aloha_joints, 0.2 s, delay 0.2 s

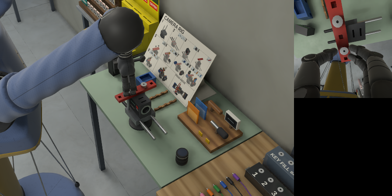R joints 131 17 -118 127 -56 22 -78, 554 8 211, 0 -1 -100, 9 -100 1, 31, tips 0 -28 176, 15 26 178, -15 26 178. Torso joints 627. Base. Camera 406 -1204 1342, 14 70 -70, 98 -20 -1
[2.279, 0.298, -2.066, 2.219, -0.974, 0.390, -1.363, 0.21, 0.000, -0.028, 0.176, 0.015, 0.026, 0.178, -0.015, 0.026, 0.178, 0.627, 0.000, 0.000, 0.000]

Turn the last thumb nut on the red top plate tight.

[2.318, 0.284, -2.112, 2.225, -0.916, 0.400, -2.153, 0.21, 0.000, -0.028, 0.176, 0.015, 0.026, 0.178, -0.015, 0.026, 0.177, 0.627, 0.000, 0.000, 0.000]
